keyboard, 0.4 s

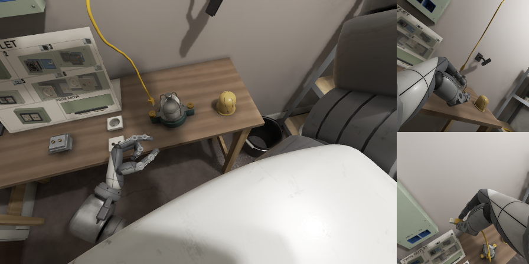R -222 -64 351, -63 69 35, 49 1 87, 2, tips 16 36 134, 19 61 136, 7 49 68, -11 47 60. L -138 464 218, 83 17 53, 46 34 -82, 12, tips 15 -31 134, 17 -70 135, 7 -47 80, -11 -44 71. Base. Head -31 60. Camera 1397, 0 87 49, 100 0 0

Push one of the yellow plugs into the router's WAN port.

R> a2 x2 L> a1 B 17 58 0.8
